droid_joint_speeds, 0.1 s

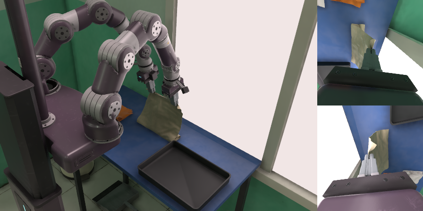R joints -9 33 26 90 0 19 -81, 512 -116 187, 20 3 -98, -98 -1 -21, 2. L joints -19 36 25 84 1 23 -71, 516 33 186, 19 -7 -98, 98 2 19, 2. Torso joints 811. Base. Camera -444 -913 1041, 60 56 -58, 69 -72 1

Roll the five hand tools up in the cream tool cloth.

[0.03, 0.25, -0.04, -0.27, 0.02, -0.10, -0.05, 1.00, 0.08, 0.25, -0.04, -0.27, 0.07, -0.12, -0.10, 0.95, 0.000, 0.000, 0.000, 0.00]
